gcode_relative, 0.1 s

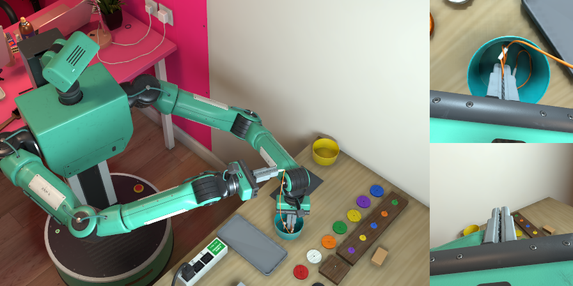R 673 364 1132, 21 97 -9, 98 -21 1, 2. L 692 455 773, 19 -14 -97, -61 -79 0, 1. Camera 1368 -279 2396, -54 34 -77, 56 83 -2

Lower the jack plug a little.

T1 G91 G1 X0.0 Y0.0 Z0.0 A0.0 B0.0 C0.0 S0.0
T2 G91 G1 X0.0 Y0.0 Z0.0 A0.0 B0.0 C0.0 S0.3
